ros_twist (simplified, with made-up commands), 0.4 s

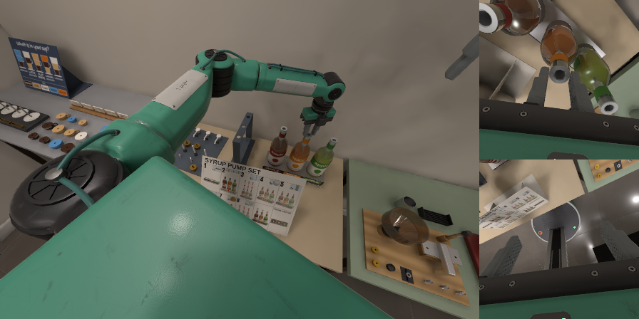R 485 -127 710, 0 0 -100, 0 -100 0, 110. L 704 95 305, 0 -1 -100, 71 -70 1, 28. Base. Head 35 54. Camera 116 41 830, 47 33 -82, 57 -82 0

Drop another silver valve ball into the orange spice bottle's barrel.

right_twist: {linear: {x: 0.000, y: 0.000, z: 0.000}, angular: {x: 0.00, y: 0.00, z: 0.00}}
right_gripper: {position: 0.110}
left_twist: {linear: {x: -0.018, y: 0.025, z: 0.049}, angular: {x: 0.01, y: 0.00, z: -0.01}}
left_gripper: {position: 0.028}
cmd_vel: {linear: {x: 0.000, y: 0.000}, angular: {z: 0.000}}
head: {pan: 0.00, tilt: 0.00}
